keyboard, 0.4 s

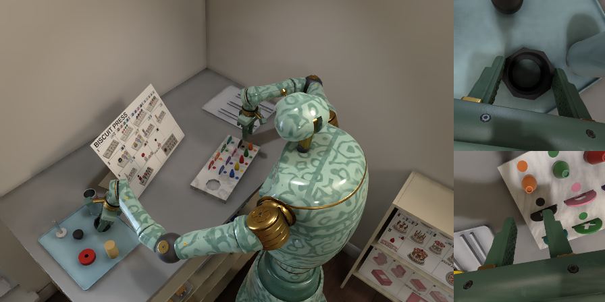R 117 1110 1155, -1 100 0, -62 0 -78, 32. L -451 1179 732, -49 87 -5, -11 0 99, 56. Base. Camera 1215, 2 73 68, 100 -2 0

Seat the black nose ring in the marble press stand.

L> d1 r13 w1 x6
